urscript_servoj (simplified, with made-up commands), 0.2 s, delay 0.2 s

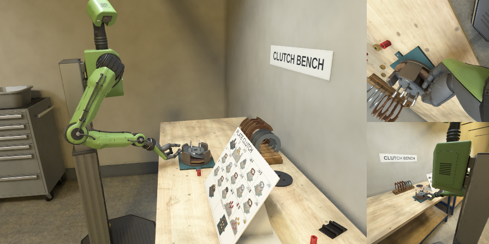R joints -42 21 120 -20 -162, 353 -248 82, 99 9 9, 10 -1 -100, 12, tips 15 33 124, 24 60 125, 6 60 125, -10 40 66. Torso joints 831. Base. Camera 0 -1461 646, 29 90 -32, 95 -32 -5
servoj([-0.7275, 0.3714, 2.1021, -0.3434, -2.8354])
rq_move(223)
set_thumb([0.015, 0.033, 0.124])
set_index([0.024, 0.060, 0.125])
set_middle([0.006, 0.060, 0.125])
set_ring([-0.010, 0.040, 0.066])
set_torso([0.831])
set_base([0.000, 0.000, 0.0000])

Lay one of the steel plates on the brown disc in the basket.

servoj([-0.7120, 0.3801, 2.1020, -0.3538, -2.8240])
rq_move(224)
set_index([0.023, 0.060, 0.125])
set_base([0.000, 0.000, 0.0002])
